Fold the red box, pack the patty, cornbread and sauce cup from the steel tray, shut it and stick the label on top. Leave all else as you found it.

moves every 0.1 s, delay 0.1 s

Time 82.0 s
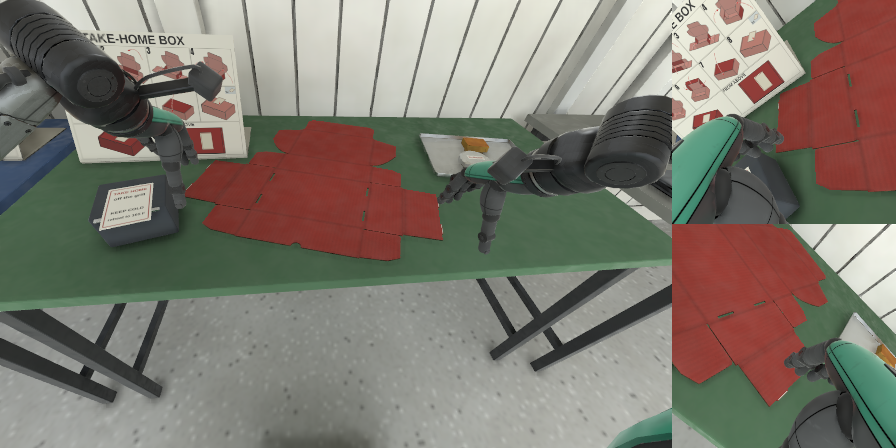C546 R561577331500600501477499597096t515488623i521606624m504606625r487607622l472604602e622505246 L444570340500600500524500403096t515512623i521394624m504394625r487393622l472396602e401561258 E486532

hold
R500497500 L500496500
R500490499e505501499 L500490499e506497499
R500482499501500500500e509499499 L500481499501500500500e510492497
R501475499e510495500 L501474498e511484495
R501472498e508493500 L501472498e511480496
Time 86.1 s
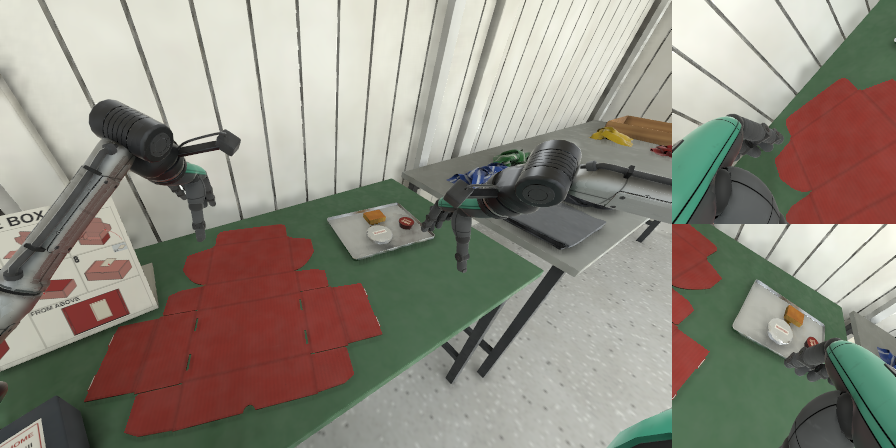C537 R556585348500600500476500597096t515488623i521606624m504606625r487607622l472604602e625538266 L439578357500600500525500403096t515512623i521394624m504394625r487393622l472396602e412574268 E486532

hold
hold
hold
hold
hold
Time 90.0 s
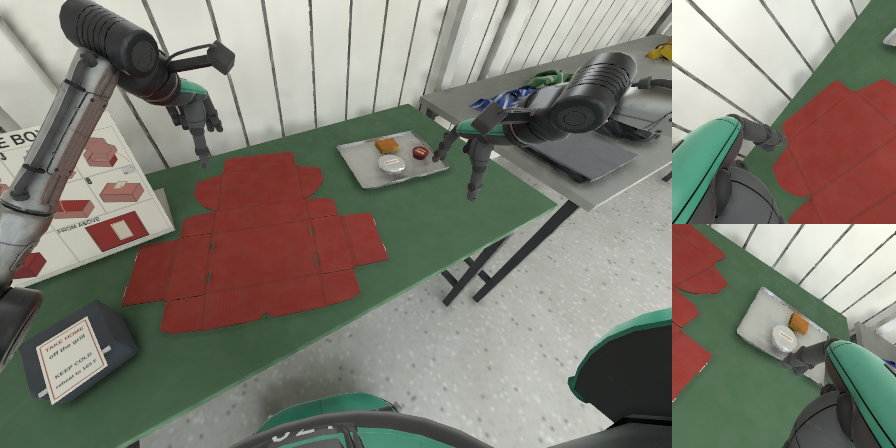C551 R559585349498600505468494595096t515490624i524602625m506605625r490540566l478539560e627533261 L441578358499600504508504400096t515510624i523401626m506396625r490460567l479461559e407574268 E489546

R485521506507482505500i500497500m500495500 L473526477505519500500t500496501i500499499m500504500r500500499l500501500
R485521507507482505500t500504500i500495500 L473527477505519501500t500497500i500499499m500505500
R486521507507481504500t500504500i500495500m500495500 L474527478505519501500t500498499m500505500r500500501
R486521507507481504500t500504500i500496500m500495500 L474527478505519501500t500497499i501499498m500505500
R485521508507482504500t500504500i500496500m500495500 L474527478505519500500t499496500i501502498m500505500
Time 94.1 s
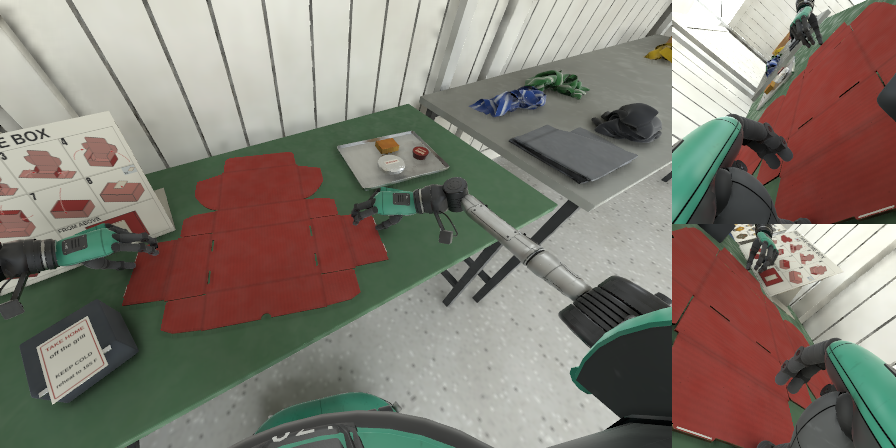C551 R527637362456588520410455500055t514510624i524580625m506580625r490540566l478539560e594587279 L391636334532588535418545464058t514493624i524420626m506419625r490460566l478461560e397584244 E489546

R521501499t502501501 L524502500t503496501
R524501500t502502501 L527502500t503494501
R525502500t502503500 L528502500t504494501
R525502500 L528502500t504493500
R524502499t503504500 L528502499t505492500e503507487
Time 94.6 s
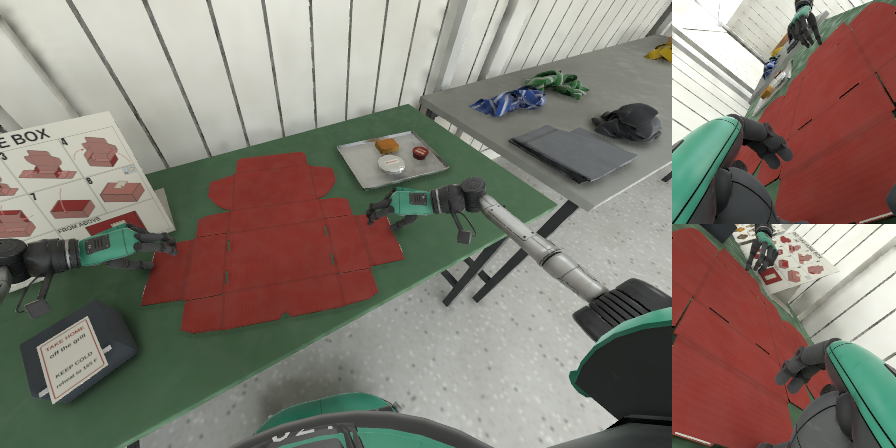C551 R539636362456588520410456500055t514510625i524580625m506580625r490540566l478539560e598586277 L403636334532588535418544464057t513492625i524420626m506419625r490460566l478461560e399589237 E489546

R522502500t503504500 L526502499t505491500
R515502500t504506500 L518501500
Rt504506500 L510501500t505490499
Rt504507500
R498501499 Lt504489499
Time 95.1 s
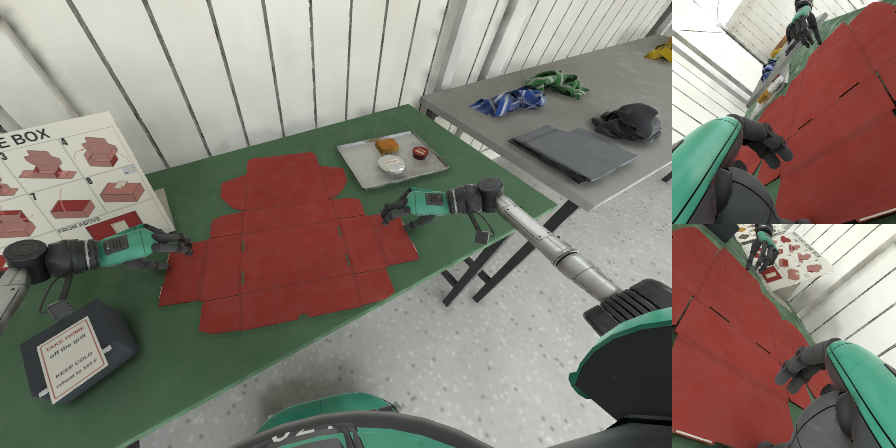C551 R546637362457588520410456500055t514511624i524580625m506580625r490540566l478539560e600585277 L410636334532588535418544464056t514491624i524420626m506419625r490460566l478461560e400590234 E489546

Rt504507500 Lt505488499
Rt504508500
Lt505487499 B499496502
Rt505509499 B497489508
Lt505487499 B495480515
Rt505511499 Lt505487499 B494471522
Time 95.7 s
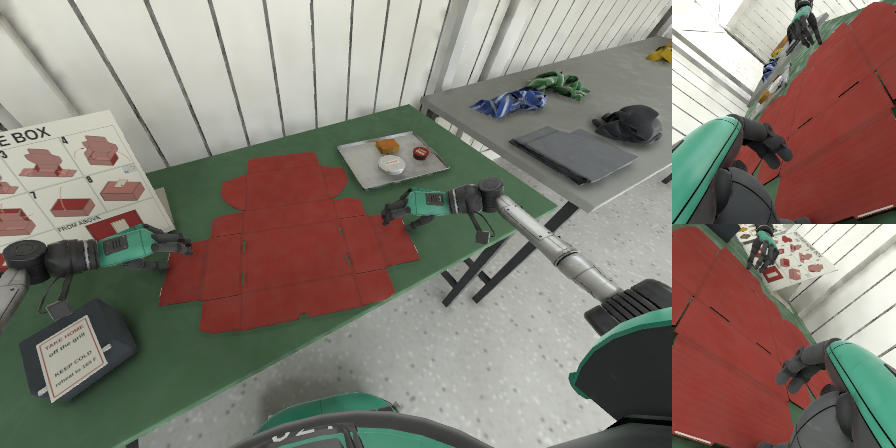C551 R546636362457588520410456500055t515510624i524580625m506580625r490540566l478539560e602584277 L410636334532588535418545464054t515489624i524420626m506419625r490460566l478461560e402590233 E489546

Lt505487499 B492463528
Rt504512500 Lt505486499 B491457533
Rt504512499 B490453536
Rt504513499 B489449538
Lt505485499 B489448539
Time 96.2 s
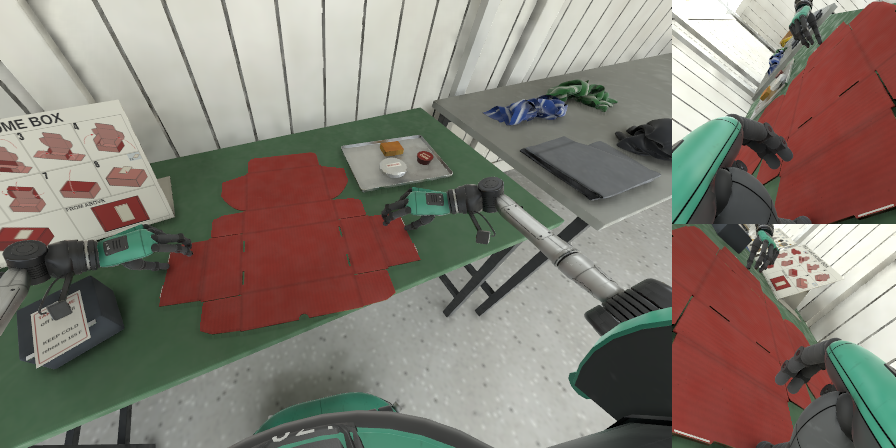C551 R546637362457588520410456500055t515510624i524580625m506580625r490540566l478539560e602584278 L410636334532588535418544464054t515489624i524420626m506419625r490460566l478461560e402590233 E489546

Rt504514499 B489449539
B490451537
Rt504514499 Lt505484499 B490455533
Rt504514499 B492462528
Rt504515499 Lt505483499 B493470523
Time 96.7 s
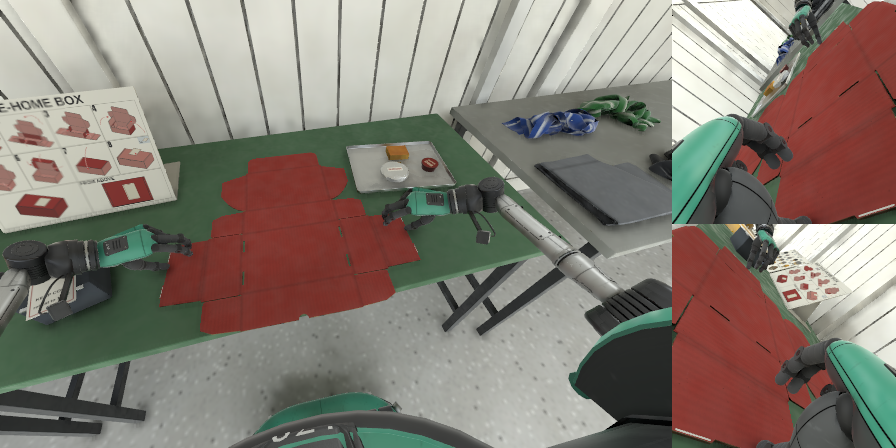C551 R546637362457588520410456500054t515512624i524580625m506580625r490540566l478539560e601584277 L410636333532588535418544464054t515489625i524420626m506419625r490460566l478461560e401590233 E489546

B495478517
B497487510
Rt505515499 Lt505482498
hold
L503501501
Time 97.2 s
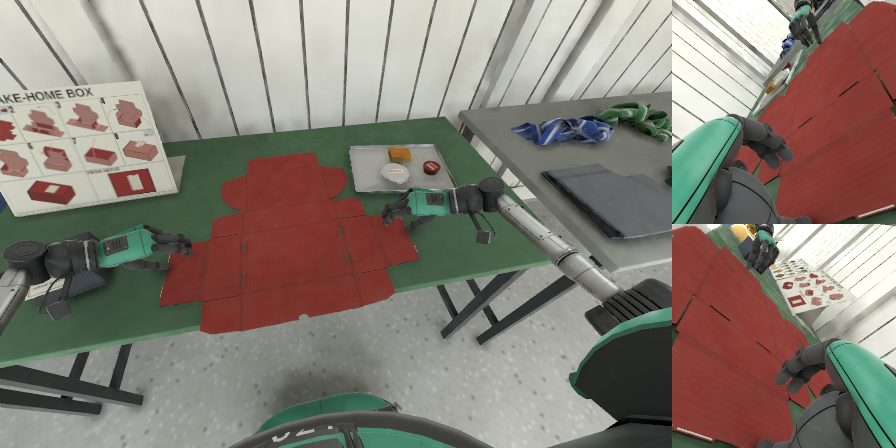C551 R546637362457588520410456500053t515512624i524580625m506580625r490540566l478539560e599584277 L409636333532588535418544464054t515488625i524420626m506419625r490460566l478461560e399590234 E489546

R495501499t505516499 Lt505482497
hold
Rt505517498
hold
Rt505517498
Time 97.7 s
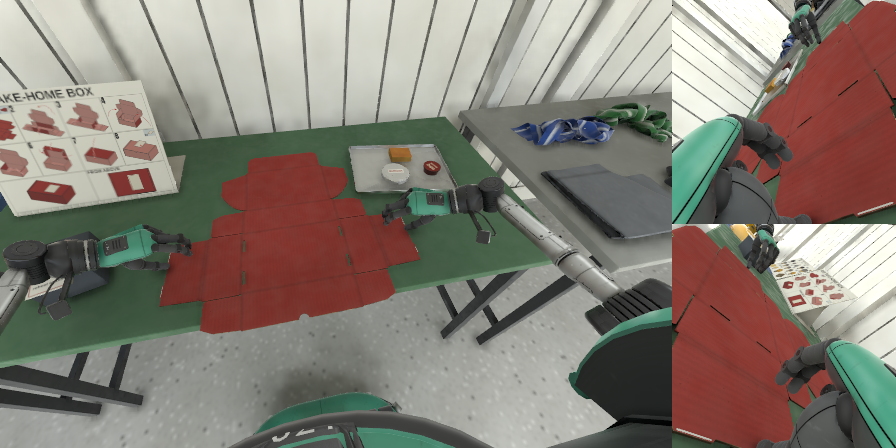C551 R546637362457588520410456500053t514512625i524580625m506580625r490540566l478539560e600584277 L410636334532588535418544464053t515487624i524420626m506419625r490460566l478461560e399590234 E489546

Lt504483497
Rt506518498
hold
R497499498 L506498500
R498497498t506518497 L506496499t505482498
R498496498 L506495499t505482498
R497495499 L505494499
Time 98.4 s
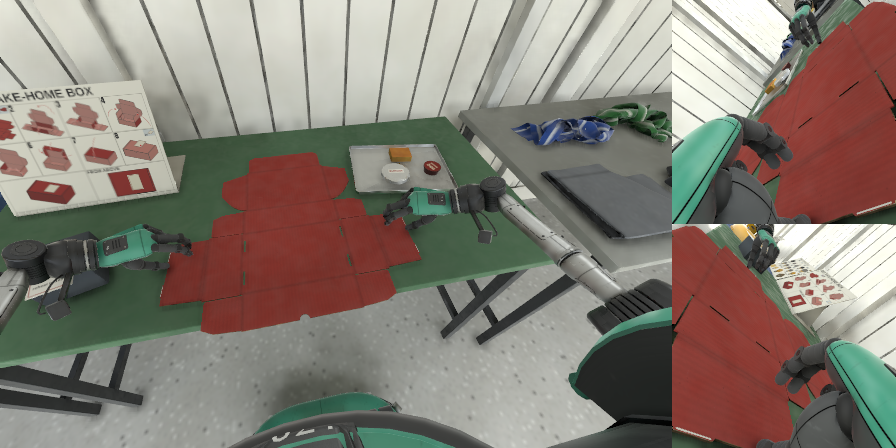C551 R547636362457588520410456500052t515513624i524580625m506580625r490540566l478539560e601584276 L410635333532588535418544464053t515487624i524420626m506419625r490460566l478461560e399590233 E489546

R496493498500500503500t505518497 L505493500501499498500
R495492498501501504500 L506492500503499498500
R494491498502501504500 L506491500503499497500
R494491498503501504500 L507491500504499497500
R493490497503501504500 L507491500504498497500
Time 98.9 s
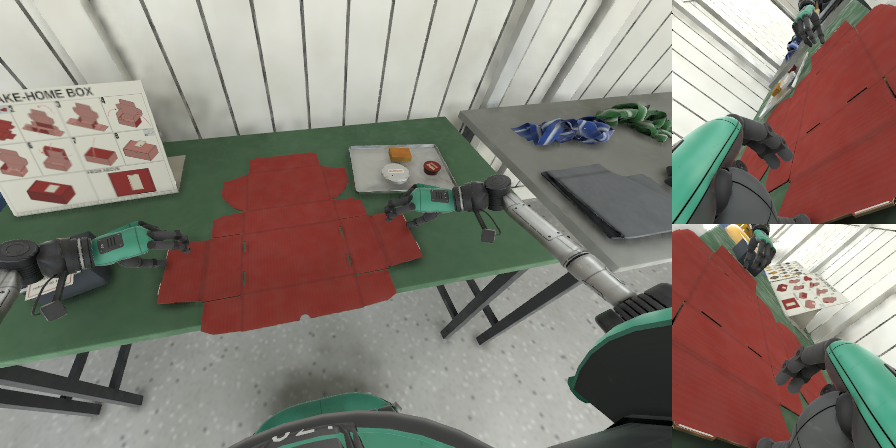C551 R547632362455586523411454500052t515514624i524580625m506580625r490540566l478539560e602584274 L411631333532586539419546464052t514487624i524420626m506419625r490460566l478461560e399590231 E489546

R493491497503501504500t505517498 L507491500504498497500
R493490498502501504500 L508490501t506482498
R492491498 L508491501
R492491498 L508491502
R491491498 L509491502t506484498
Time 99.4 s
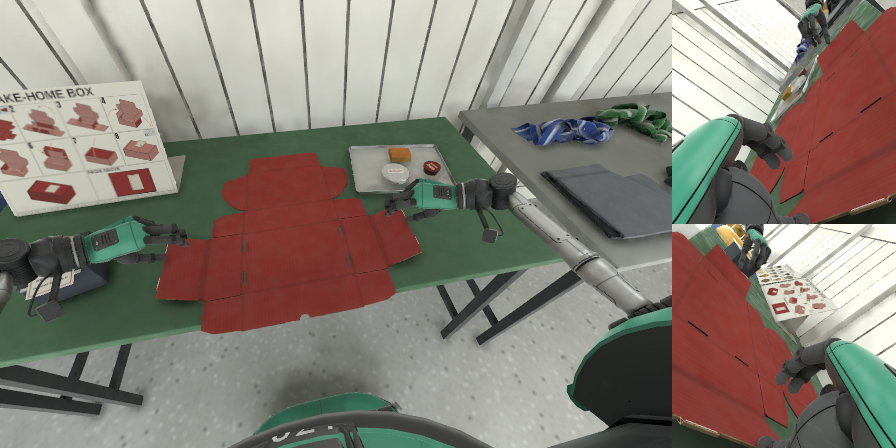C551 R545626361454584527412452500050t515516624i524580625m506580625r490540566l478539560e605583272 L412626333532585543420548464050t514485624i524420626m506419625r490460566l478461560e398590228 E489546

R490492498t505514498 L510491502t506485498
R489492498 L511492502
R489493498t505511499 L511493502t506489499
R489493498t505509499 L511494502t505491499
R490494498t504506500 L511494502t505494499
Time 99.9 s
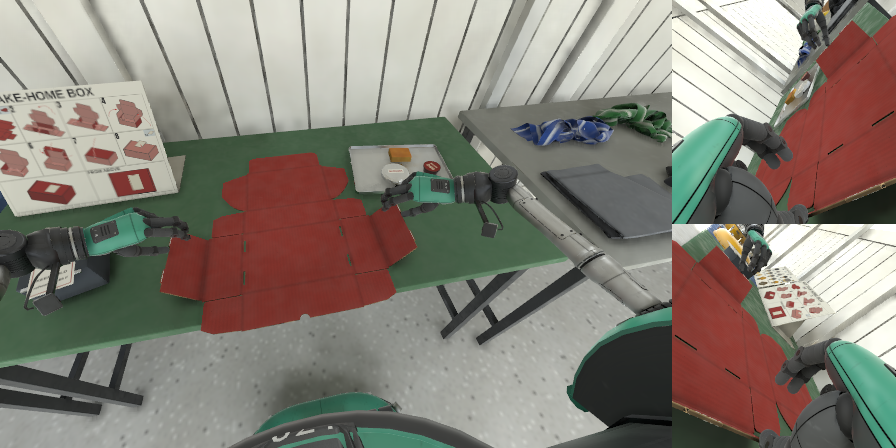C551 R542622361453584527413451500044t516521624i524580625m506580625r490540566l478539560e606582272 L415621334532584543420548464044t516478624i524420626m506419625r490460566l478461560e398590228 E489546

R491495498t504504500 L510495502t505497500
R494497498t503501500 L507497501t504500500
Rt502499500 L503499500t503502500
R504501501t497492501 L496500499501500499500t497508501
R510503503t496491501 L490503498t495509501
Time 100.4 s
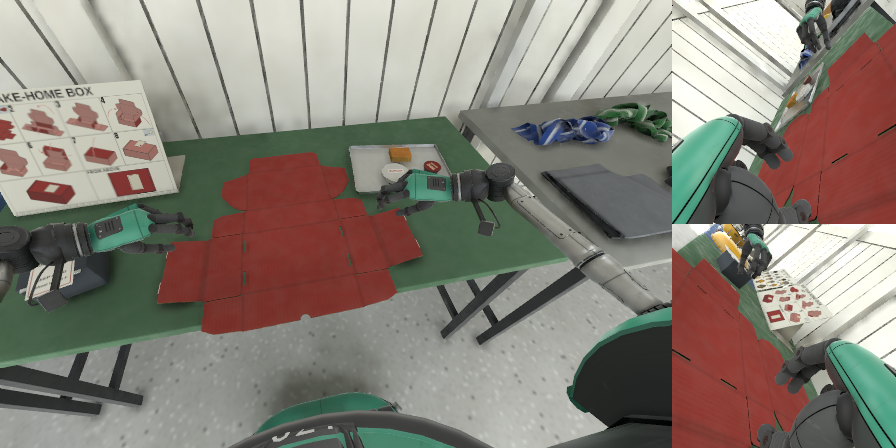C551 R540620360452584526413450500043t519523624i524580625m506580625r490540566l478539560e606582271 L418619334533584543421549465043t520477624i524420626m506419625r490460566l478461560e398590227 E489546

R519505508t496492500 L481505499t496508501
R523506514 L474506504
R508503528t499498500e484498525 L481503523t499502500
R485500540e470498539 L497500543
R464502542e461499541 L515501552
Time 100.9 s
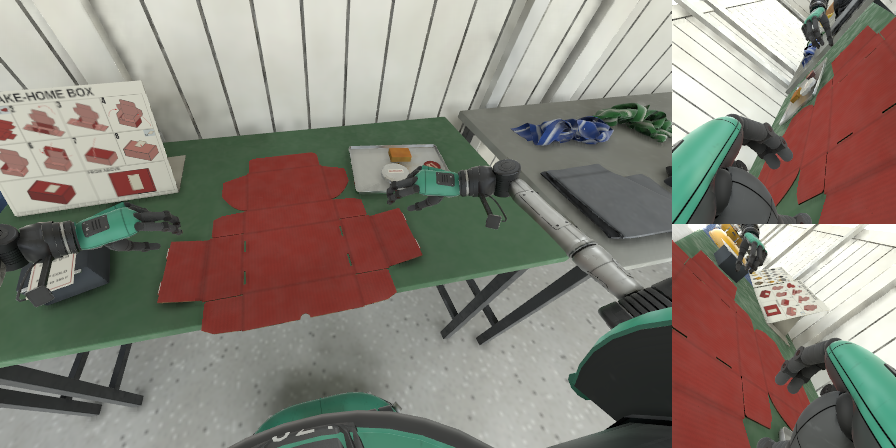C551 R544622371451583526414450500052t515513624i524580625m506580625r490540566l478539560e599582281 L409621343534583543421550465052t515486625i524420626m506419625r490460566l478461560e399588239 E489546

R454507535e459500536 L527506550
R455509524 L531509540
R463508516 L528509529
R477505508 L518506516
hold
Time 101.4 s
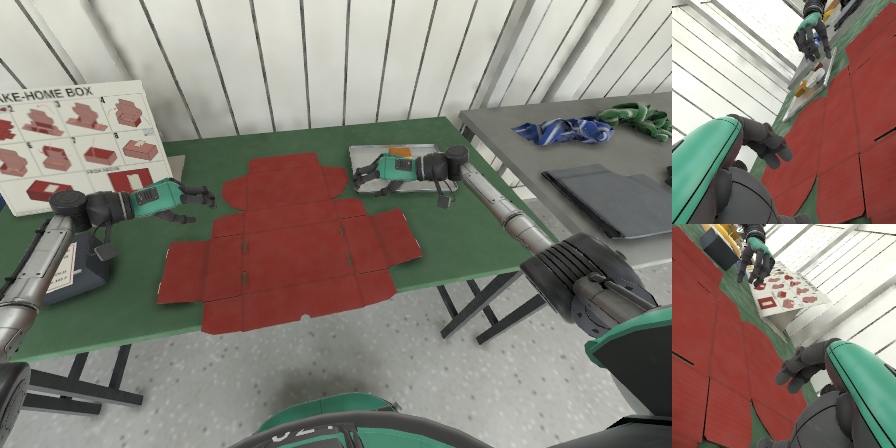C551 R525626383452584526413450500052t515513625i524580625m506580625r490540566l478539560e582582293 L422625361534584543421550465052t515486625i524420626m506419625r490460566l478461560e408586256 E489546

hold
R500500499500500500500
hold
R500501500 L500501500
R499511500 L503511500
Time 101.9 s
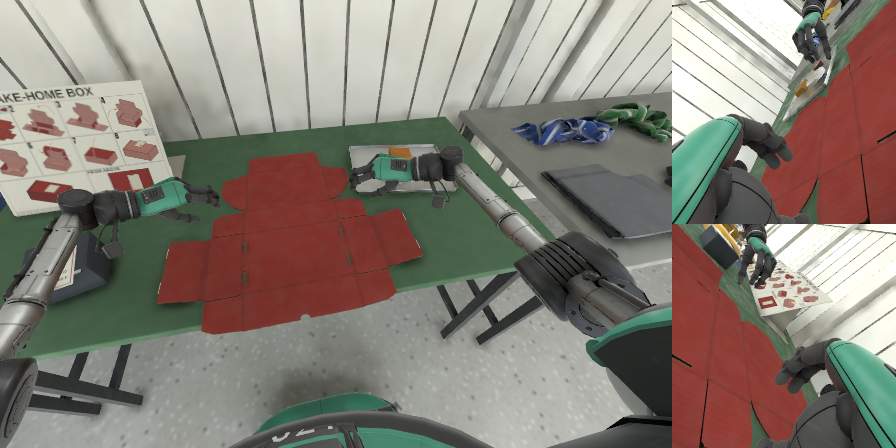C551 R525626383452584526413450500052t515513625i524580625m506580625r490540566l478539560e582582293 L422625361534584543421550465052t515486625i524420626m506419625r490460566l478461560e408586256 E489546

R497522499 L505522500
R497524498 L506525500
R498519499 L504519500
R499514499 L503514500
R499511499 L501511500
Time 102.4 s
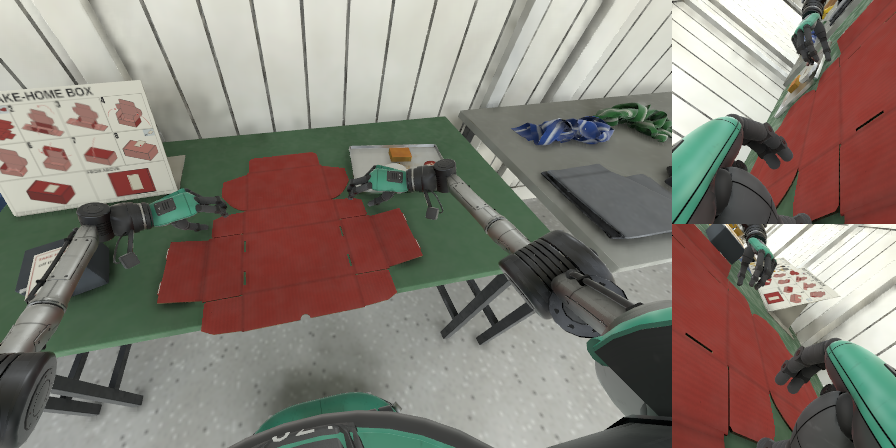C551 R524636382452584526413450500052t515513625i524580625m506580625r490540566l478539560e576583295 L424635361534584543421550465052t515486625i524420626m506419625r490460566l478461560e412587258 E489546

R499507499 L500506500
hold
Lt501503500
Rt502497500
R499503500t502496500 L501502500
R495502499 L505501501t501504500
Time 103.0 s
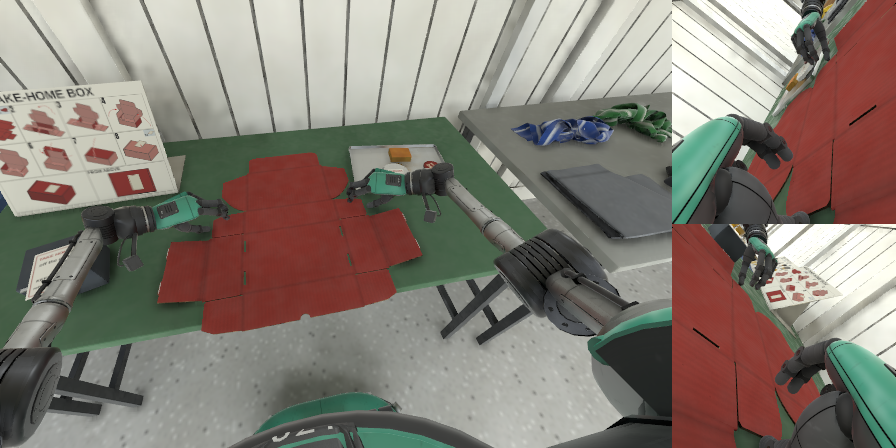C551 R524637383452584526413450500050t514516624i524580625m506580625r490540566l478539560e575583295 L424636362533584544421550465050t514485624i524420626m506419625r490460566l478461560e412587259 E489546

R490500498t503495500 L510500502
R487499497 L514500503t502504500
R487499497t503497501 L514499503
R492499498
Rt503502501 L505501500t503498501
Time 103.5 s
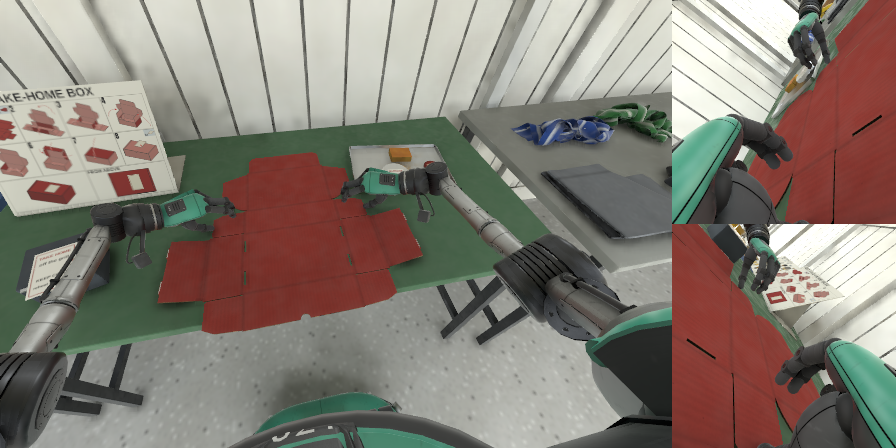C551 R519636382453584526413451500058t513507624i524580625m506580625r490540566l478539560e575585294 L429636363533584544421549465059t512493624i524420626m506419625r490460566l478461560e413589259 E489546

Rt504505500 L503502500t505494501
Rt504506500 Lt505493501
Rt504507500 Lt506491500
R497502499t505508500 Lt506490500
R495499499t505509500 L505499501t507489500
R492495498t505510500 L508496502t507488500
R492493498t506512500 L508493502t507487500
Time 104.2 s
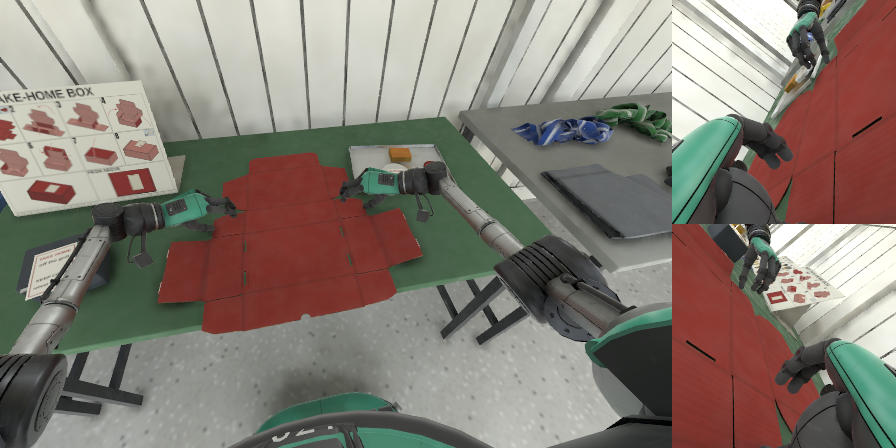C551 R519636381453584526413451500060t514506624i524580625m506580625r490540566l478539560e576585293 L429635362532584543420549465059t513494624i524420626m506419625r490460566l478461560e413589258 E489546

R494493498t506516500 L507492501t507484500
R495493498t506520500 L506492500t507481499
R493492497t506521499 L507492500t507479499
R492492497t507523499 L508491501t507477498e497499498
R491491497t507525498 L509491501t508476498
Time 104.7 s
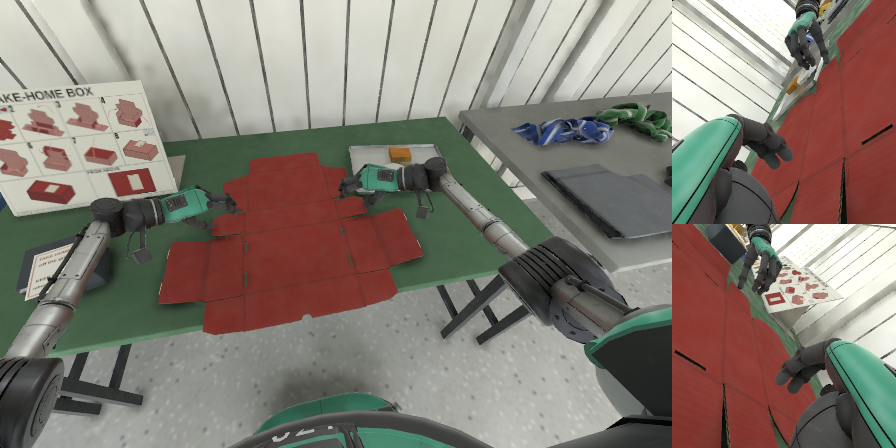C551 R518632381454584527412452500062t513503624i524580625m506580625r490540566l478539560e578585293 L430632363532584543420549465061t514496624i524420626m506419625r490460566l478461560e412589257 E489546

R491491497t508527498 L509491501t508474498
R491491497t508529498 L509492501t508472497
R491492498t509530497 L509492502t508471497
R490493498t510530496e502499501 L510493502t509471496
R489494498t510530496 L511493502t508471496
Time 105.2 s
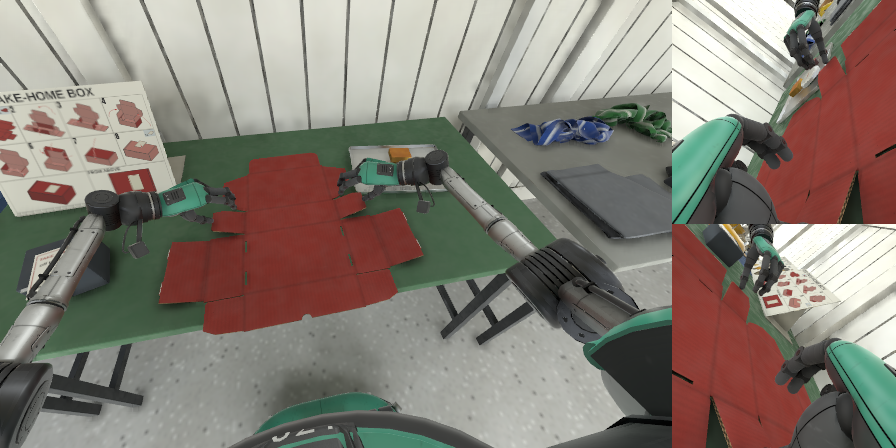C551 R517627381454585527412452500057t513508624i524580625m506580625r490540566l478539560e580584293 L431626363531584543420548464057t514492624i524420626m506419625r490460566l478461560e410588256 E489546

R488494498t510529496 L511495502t508472496
R487496498t510526496 L512496503
R487498498 L512498504t508479496
R489501498t508512497 L511501504t507488498
R493501499t506498501 L507501503t506501501
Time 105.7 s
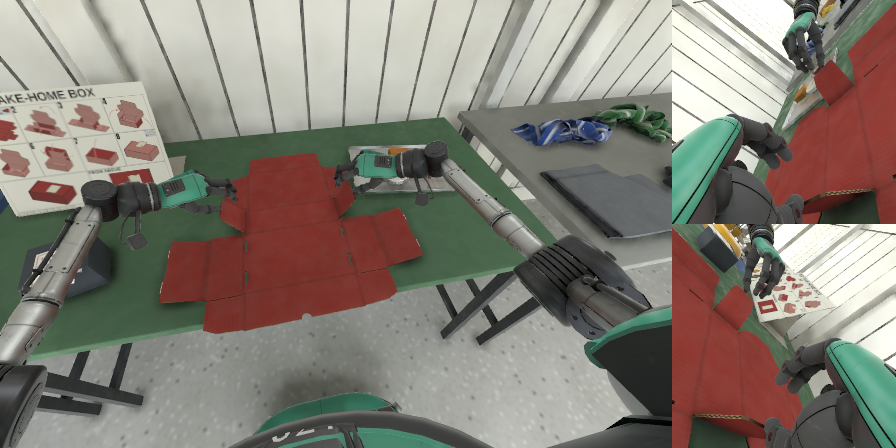C551 R514621381453584527413451500027t518538619i524580625m506580625r490540566l478539560e581583293 L434621364532584544420549465028t518462619i524420626m506419625r490460566l478461560e410588256 E489546

R499501499t504491503 L502500500t503509503
R504502500t502486504 L497502498t501515505
R508505501t502482505 L492505497t500518505
R511508501t501480504 L489508497t500520504
R516510503t501481503 L485510496t500519502
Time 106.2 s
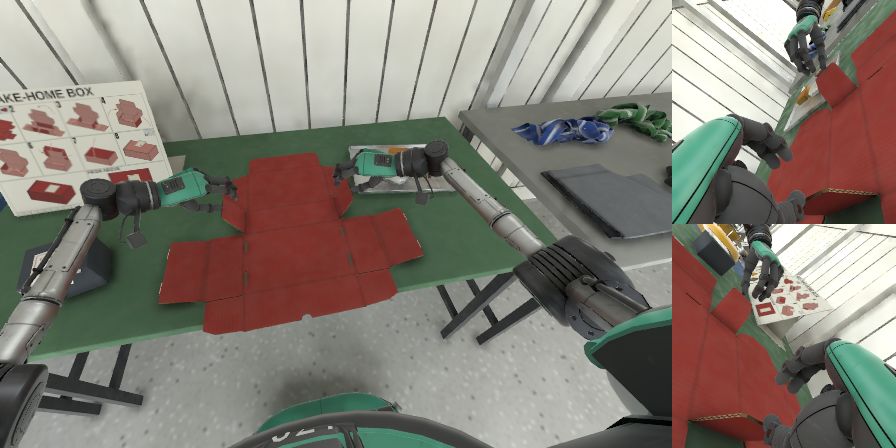C551 R515621381452584527413450500039t518526623i524580625m506580625r490540566l478539560e582583293 L432621363533584544421550465040t518475623i524420626m506419625r490460566l478461560e409588256 E489546

R520509504t501485501 L480508496t501514501
R516504504t497494500 L483504496t498506500
R508501501t496500500 Lt497499500
Rt496504500
Lt498497500
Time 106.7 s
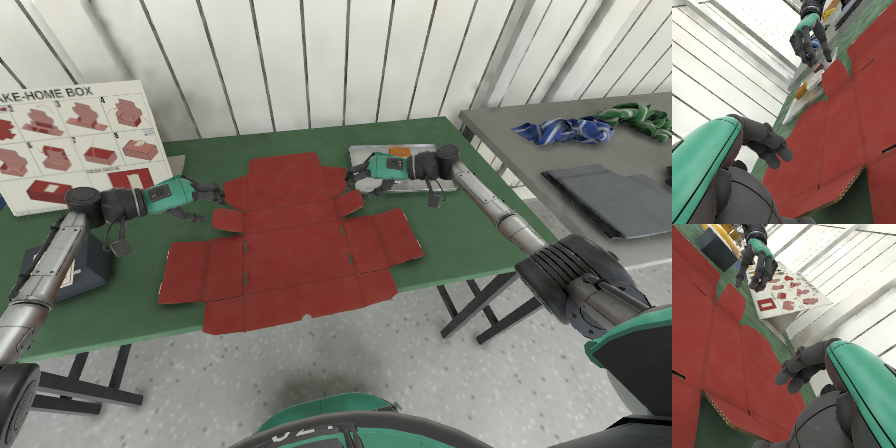C551 R522624382452584526413450500055t517511625i524580625m506580625r490540566l478539560e582583293 L426624362534584543421550465055t517489625i524420626m506419625r490460566l478461560e409587255 E489546

R500501500
R500510501500499498500 L501509501499501502500
R499520501500497497500 L503520501499502503500
R492520499500497497500 L510521503499502503500
R484513497 L517513504
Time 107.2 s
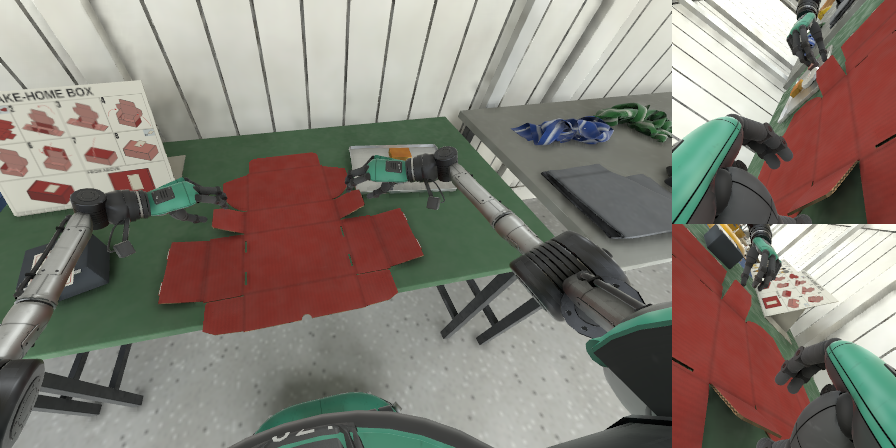C551 R522630382453585525412452498052t515513625i524580625m506580625r490540566l478539560e578582295 L427629362532585542419548466053t515487625i524420626m506419625r490460566l478461560e411587258 E489546

R479498495 L521498504499501501500
R479485495500499498500 L522485503499501501500
R477479494500497496500 L524479504499503504500
R474481493501496494500 L526482505498504506500
R471487492501494492500e496491508 L529487506497506508500
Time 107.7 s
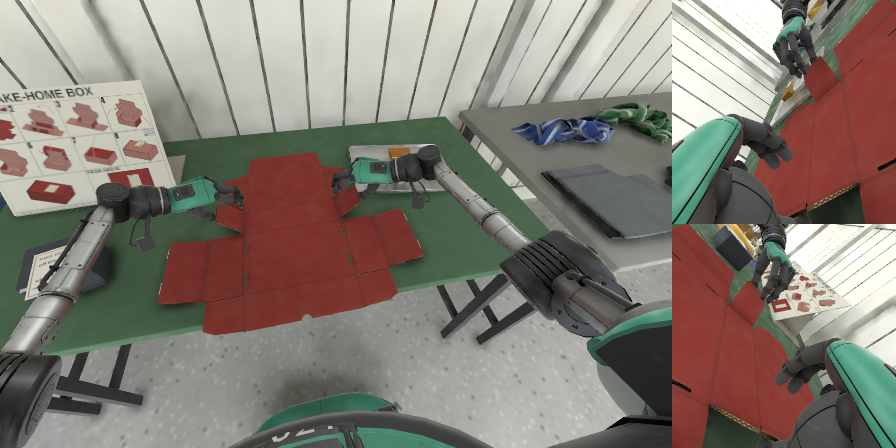C551 R512627380456587524410456496052t515513625i524580625m506580625r490540566l478539560e577583295 L437626364530587540417544467053t515488625i524420626m506419625r490460566l478461560e412588258 E489546

R469492492501492490500t500501499e491489512 L531492506497508509500t500499499
R468499492501492490500 L533498505497508510500t500498499
R469506491501492490500 L531506504497508510500
R474513492502494492500 L527513504498506508500t500497500
R480521494502496494500t501501500 L520521503499504506500
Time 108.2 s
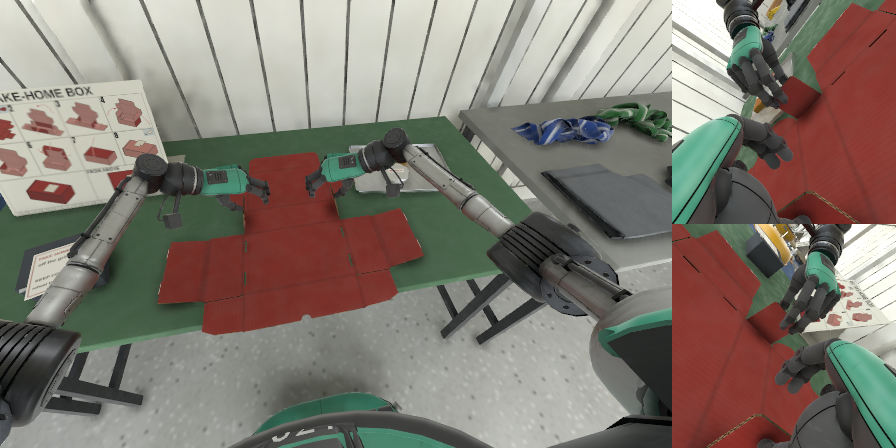C551 R496625376470593520405473482053t514513624i524580625m506580625r490540566l478539560e569578300 L454625367519593531406527478053t515488624i524420626m506419625r490460566l478461560e418584267 E489546

R489527497 L512527501
R497528499500500500500 L503528500500501500500
R501522500 L499522500
R501513500t501501501 L499512500
R502498500500500499500 L498498500500499501500
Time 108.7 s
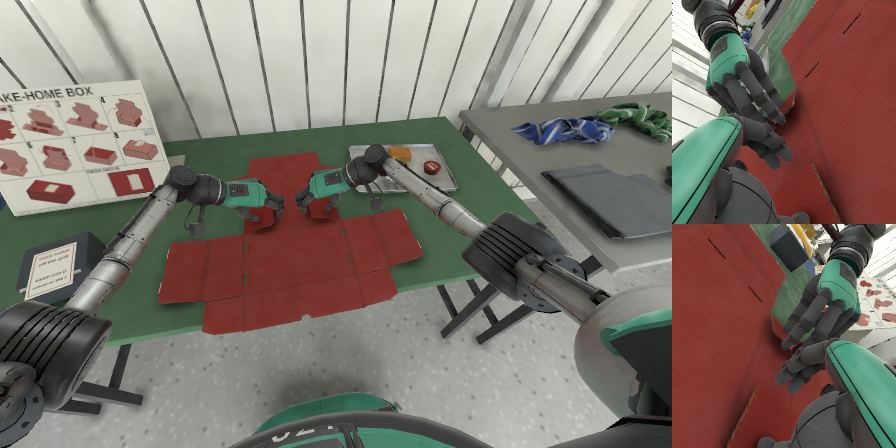C551 R492637375472594521405476480051t515514624i524580625m506580625r490540566l478539560e563580300 L458636367517594530405524480050t515485624i524420626m506419625r490460566l478461560e423584270 E489546

R504486500500500497500t501499501 L496487499500499502500t500502501e490497497
R508479502501500496500 L491479499500500504500
R513478503501500496500 L487477497499500505500t501502500
R518482504501500497500t500499500 L483482495
R520485505 L480486495
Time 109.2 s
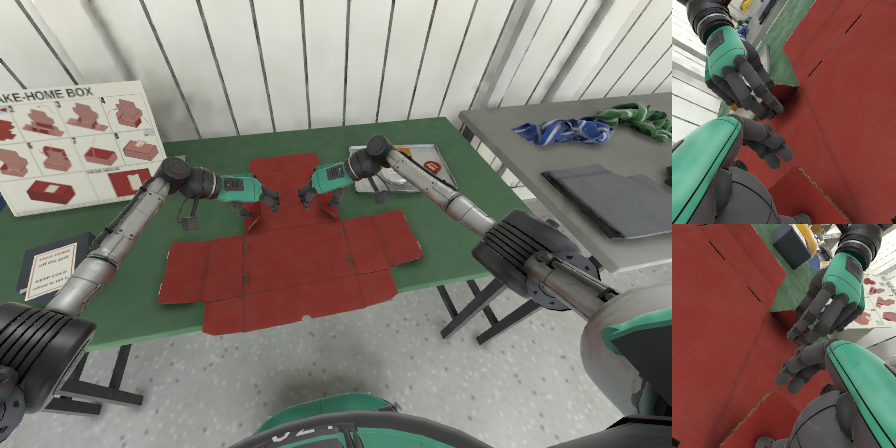C551 R496630375478595522404482480052t516514625i524580625m506580625r490540566l478539560e569578301 L453629366511595529404518479052t515487625i524420626m506419625r490460566l478461560e417582268 E489546

R515492503t499500500 L485492497
hold
hold
hold
R504489489496499498500 L500492485498501500500
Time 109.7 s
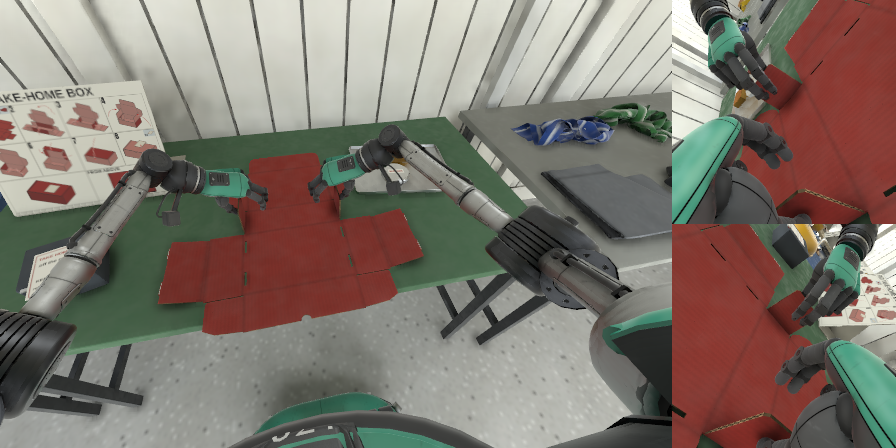C551 R501627377478595522404482480052t515513625i524580625m506580625r490540566l478539560e572577300 L448626365511595529404518479053t515487624i524420626m506419625r490460566l478461560e415582267 E489546

R507478476493499496500e522493498 L500483468495501500500
R502472465490498493500e523491499 L503480452493501499500
R489475460488498491500 L511483443492501499500
R465492468489499490500 L521495439491501500500
R446509481493499491500 L529505441491501501500
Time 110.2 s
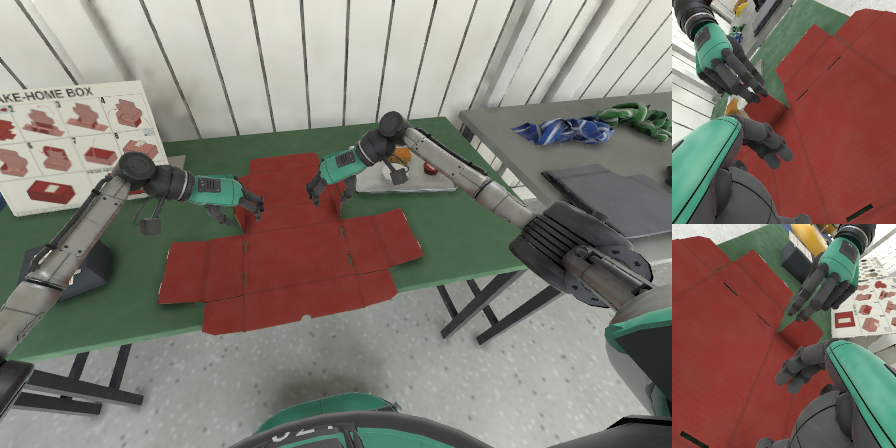C551 R500617362488599507403490480052t515514625i524580625m506580625r490540566l478539560e576574302 L451619345512597520404516479053t515487624i524420626m506419625r490460566l478461560e403586251 E489546

R439526488495499491500 L534513443491500501500
R445533492496500492500 L535514443491500501500
R462541496 L536513442491500501500
R480544500500500499500 L535511444493500501500t500502500i500498500m501498500
R493536502 L528510456499502500500e495501477
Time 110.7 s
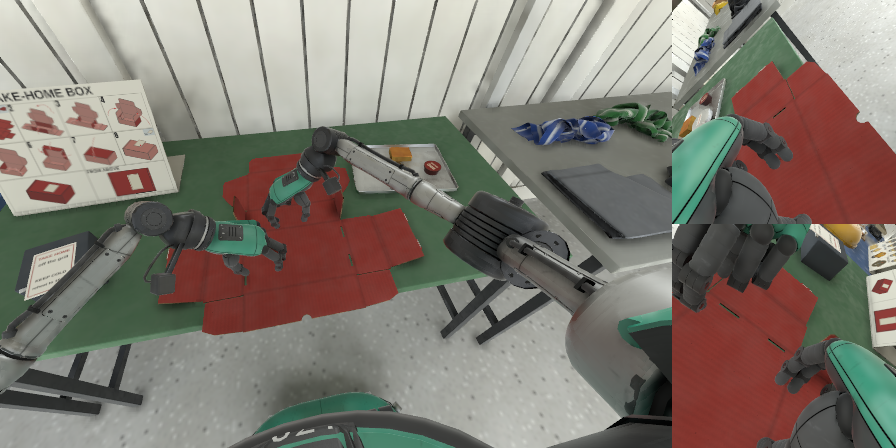C551 R475633357500600499402500479052t515514625i524580625m506580625r490540566l478540560e552575303 L469625314509599505403510477053t515487624i524420626m506419625r490460566l478461560e400590235 E489546

R498524502 L520508470505504498500i500497500
R499517501 L515506479509505496500t500503500i500496500m500497500
R500516500 L515507479510505496500i500497500m500498500
R502517499 L515507480510505496500t500505500i500496500m500496500
Rt498503500 L514508481510505496500t500503500i500498500m500498500
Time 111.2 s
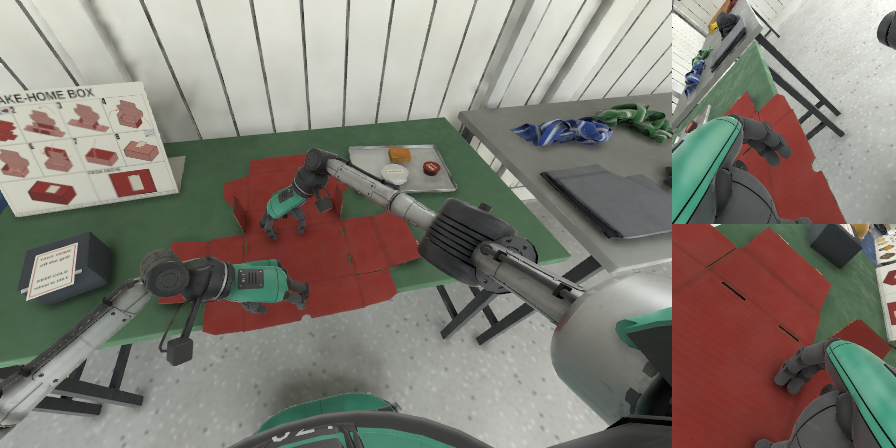C550 R473641359500600501402500479054t516511625i524580625m506580625r490540566l478540560e546576304 L478629302513598515403515484060t515490624i524415626m507416625r490460566l478461560e398590227 E489546

Rt499504500i500499500m500499500 L514507483510505496500t500506500i500495500m500494500
Rt499509500i500496500m500497500r500501498l501500498 L513508484511505496500
Rt499512499i500495500m500496499r500500497 L510513488511503496500
Rl501500497 L508520492512501497500
Rt499511499i500496500m500498500r500500497 L505525498512499497500
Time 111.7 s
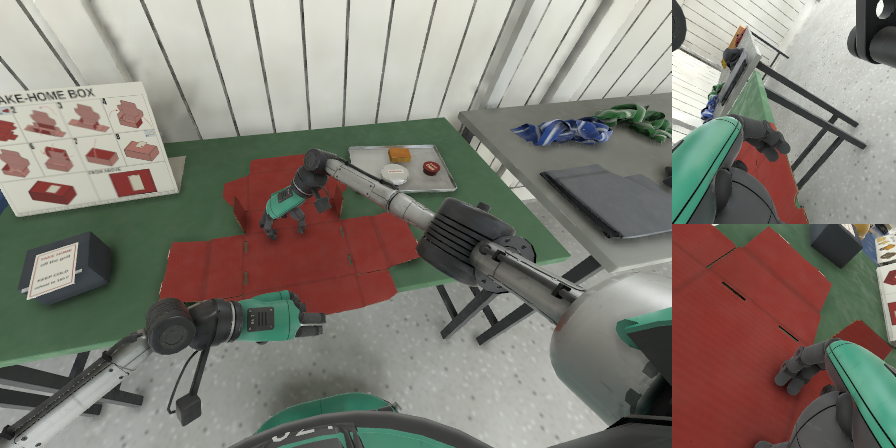C550 R473641359500600501402501479054t516510624i524580625m506578625r490540564l479540558e546576304 L485633293521592532403524496072t515497624i524410626m507409625r490460566l478461560e397590217 E489546

Rt499510500m500500501r500500497l500500498 L502525503511499497500
Rt499508500i500497500m500502501r500500497l500500498 L499516511507499498500
Rt499506500i500498500r500501498l500500498 L497507517
Rt499505500m500503500l500501499 L496501518
Ri500499500r500501501 L497500516
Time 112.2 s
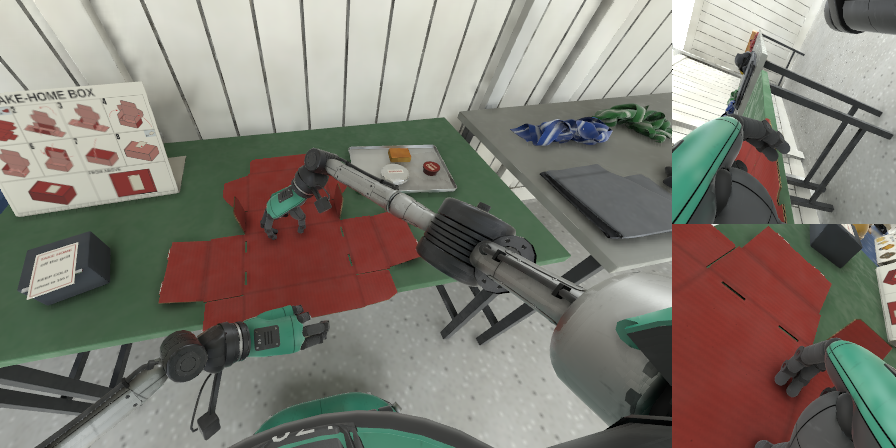C550 R473641359500600501402500479053t516511624i524580625m506577625r490540560l479540555e546576304 L486642296524585546404528498072t515497624i524410626m507409625r490460566l478461560e399591214 E489546

Rt499504500l500500502 L498500510
Rr500500502 Lt498500500
Rt499505500 Lt496500500
Rt499506500i500498500 Lt495500500
Rt499507500m501500500r500500499l501500499 L499500504t494501500
R503517500 L498498506t493501500
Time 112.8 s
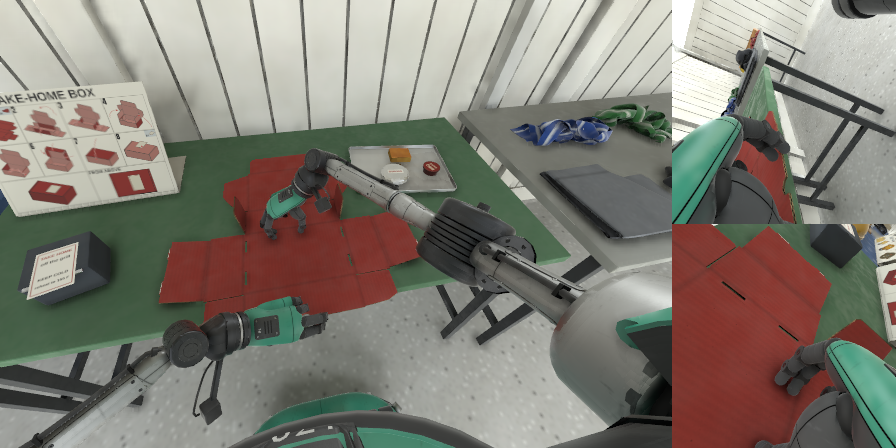C550 R473641359500600501402500479054t516510624i524580625m506578625r490541562l479540556e546576304 L486642299524586546404528498072t519497625i524410626m507409625r490460566l478461560e399592216 E489546

R503518500 L498496508
Rl500500499 L498493509t492501499
L498491509t490501499
L497489509500501501500
R504519499 L497487510498501500500t487500499
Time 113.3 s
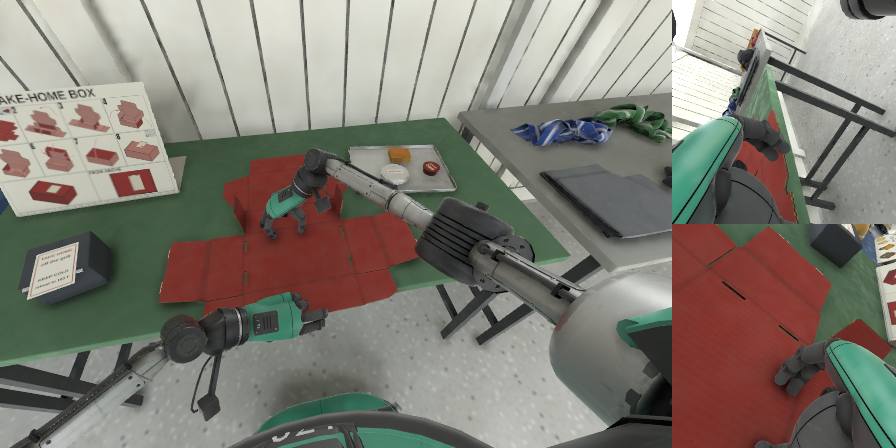C550 R473641359500600501402501479054t516510624i524580625m507578625r490541561l479540555e545575304 L485639300523586545404528497072t520497625i524410626m507409625r490460566l478461560e398591217 E489546

L497483513493499500500
L497480517489496500500t485500499
L497481520487493499500
L496483521486490498500t490498499i500501500m500502500
L495486521486489497500t495494500i500502500r500500499l501500499
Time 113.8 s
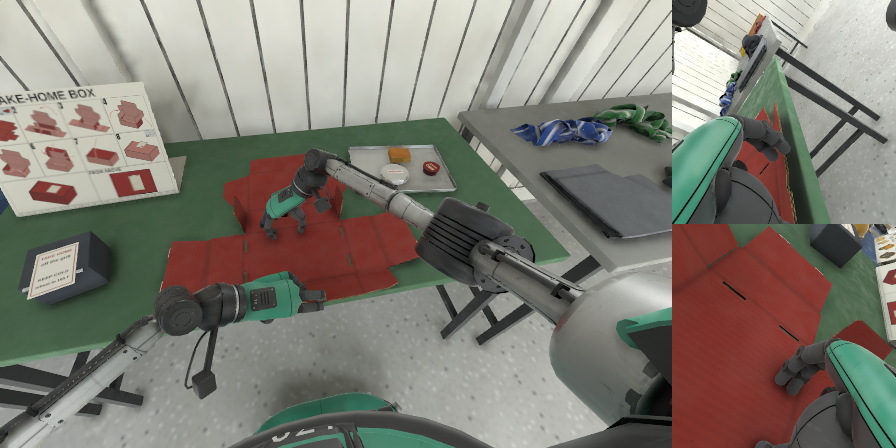C550 R473641359500600501402501480054t516510624i524580625m507578625r490541561l479540555e545575304 L484630304522593530406528482072t518497625i524410626m507409625r490460566l478461560e400592223 E489546

L494487522487488497500t497487500i500505500m500506500r500500497l501500498
L493488522487488497500t498480499i499509500m499510499l501500497
L493489522488487497500t496498500i500501500m500502500r500500501l500500501
L493490522491485497500t496499500i500501500m500501500r500500502
L492491522493484498500t494504500l500500502e509507505
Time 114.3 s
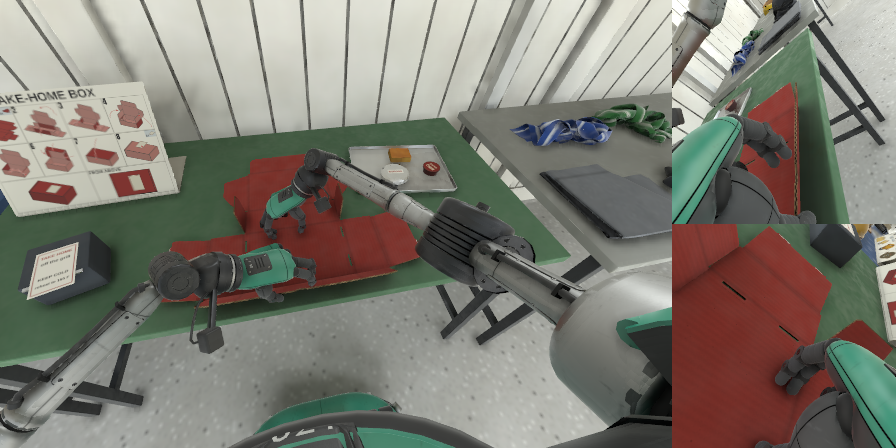C550 R473641359500600501402501480054t516510624i524580625m507578624r490541561l479540555e545575304 L482624313522596516415527454059t520489625i523415626m506416625r490460566l479461559e403594228 E489546

L491493523496482500500t493502499
L490495523498482501500t494499499i500502500m500503500
L489498524500483500500t496497500i500501500m500502500
L490501524502485499500t497490500i500504500m500504500r500499498l500500498
L490504524503487498500t497483499i500507500m500506499r500500497l500500497
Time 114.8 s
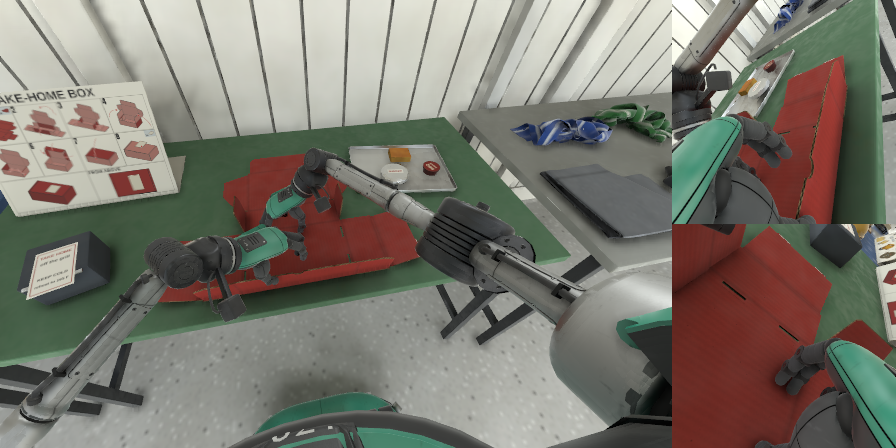C550 R473641359500600501402501480054t516510624i524580625m507578624r490541561l479540555e545575304 L477622323518597519433526430055t519488625i523417626m506418625r490460566l479461559e408598229 E489546

L490507523504488497500t497484498m500506499l501500497
L491511521505488496500t498483497i499507499m500506498r500500497l501499497
L492514519506489496500t498492498i500502499m500502499r500500497
L492515516505492497500t498489498i500507499m500507500r500500497l500500498
L493514513504494497500t498490498i500507499m500507500r500500497l500500498
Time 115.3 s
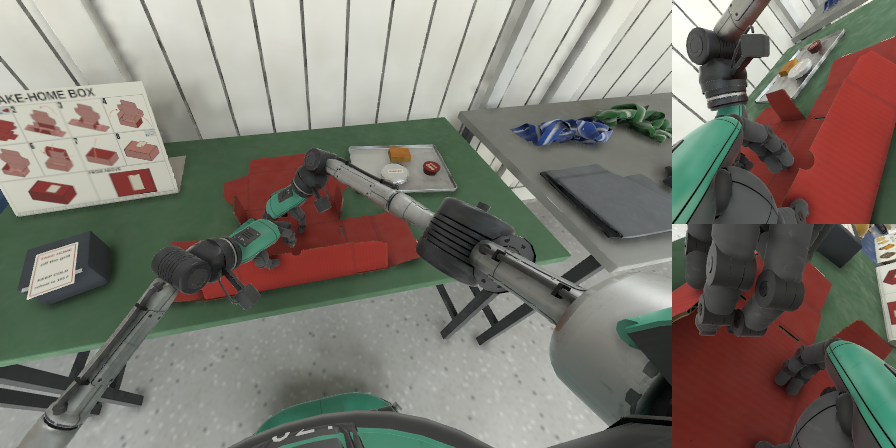C550 R473641359500600501402501480054t516510624i524580625m507578624r490541561l479540555e546575304 L473626332519594530449535421034t518475623i523425625m506425623r490460561l479460555e413601226 E489546

L493513510504496498500t498490498m500507499l500500498
L493511508503498498500t496510502i501496501m500496502r500500505l500501504
L494509506502499499500t495513502m500494502l500501505
Lt492516503
Lt490517502
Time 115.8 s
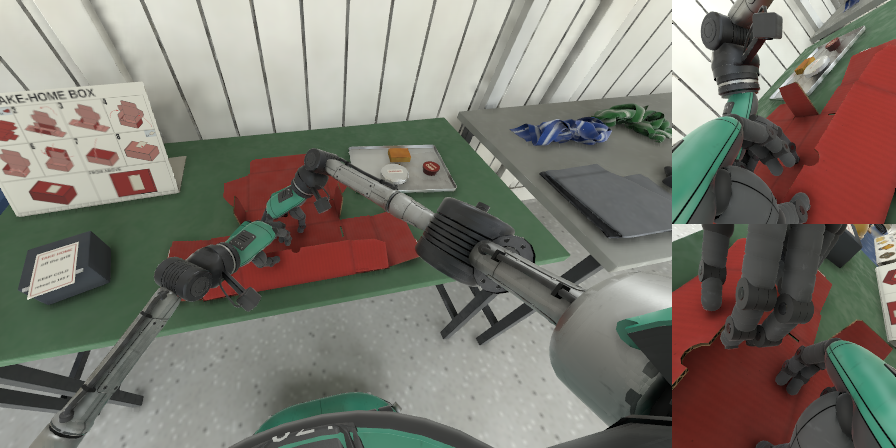C550 R473641359500600501402500480054t516510624i523580625m507578625r490541561l479540555e545576304 L471628335521591536455541421031t522472623i524426625m506426625r491460565l479461558e414602224 E489546

L497508503499502501500t488518502r499500501l500500501
L495505500498508502500t487518501l500500501
L492499496497514502500t487519500i500498500m500498500r500500501
L489494493498517501500t488515499i500497500m500497500
L488491490500519500500t491510499i500496500m500496500
